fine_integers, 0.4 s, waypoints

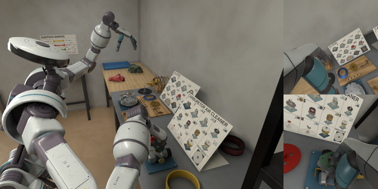R 589 -258 104, -8 14 -99, 90 -41 -13, 0, tips 24 43 132, 28 67 132, 9 55 81. L 638 423 516, 0 0 -100, -100 0 0, 119, tips 21 14 152, 30 -130 154, 6 -130 154. Base. Camera 276 -925 774, 31 85 -43, 94 -34 -1
58909,-25766,10438,-25098,-16071,-67,0,2439,4286,13205,2793,6709,13242,854,5483,8143,63848,42255,51573,-22214,22206,-53,11900,2136,1353,15193,2994,-12958,15360,581,-13009,15449,0,0,0

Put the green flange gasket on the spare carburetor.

59353,-25886,10163,-25064,-16066,57,0,2511,4861,13137,2770,6613,13405,850,5447,8203,64360,42072,51398,-22223,22215,-1,11900,2136,1353,15193,2994,-12958,15360,581,-13009,15449,4,2,2
